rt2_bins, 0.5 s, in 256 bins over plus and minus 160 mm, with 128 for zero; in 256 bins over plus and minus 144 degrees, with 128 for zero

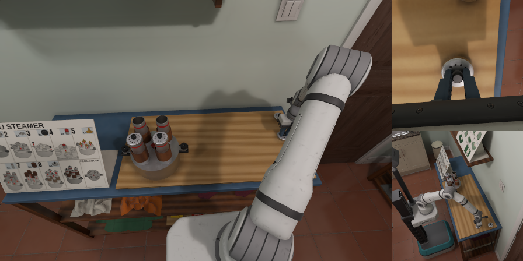R 534 -351 38, 0 0 -100, -4 -100 0, 18. Base. Camera 0 142 753, 64 -6 -77, -10 -100 0

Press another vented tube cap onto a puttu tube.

0 129 130 162 128 128 128 254 128 128 128
